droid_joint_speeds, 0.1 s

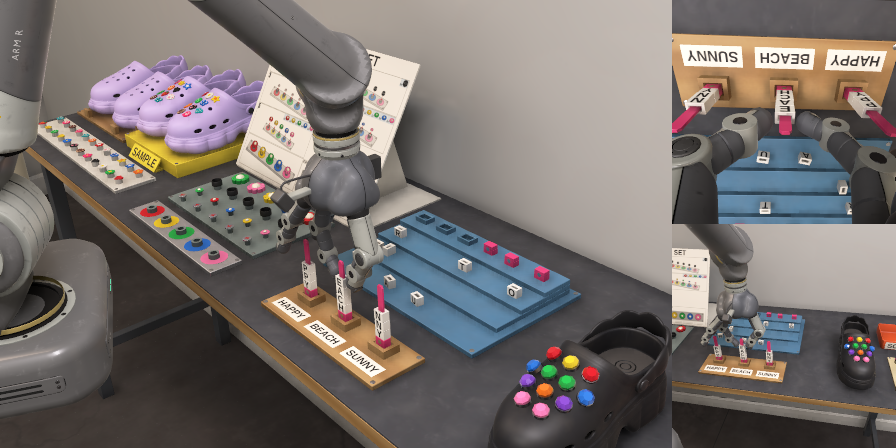R joints 12 13 20 123 -19 52 -114, 480 51 88, -1 1 -100, -37 93 1, 21, tips 0 -22 176, 30 111 167, 0 21 178, -30 111 168. Torso joints 693. Base. Camera 277 -920 666, 18 87 -45, 97 -23 -7

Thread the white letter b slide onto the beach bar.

[0.00, 0.00, 0.00, 0.00, 0.00, 0.00, 0.00, 0.85, 0.000, 0.000, 0.000, 0.000, 0.029, -0.020, 0.000, 0.000, 0.000, 0.000, 0.031, -0.030, 0.000, 0.000, 0.000, 0.00]
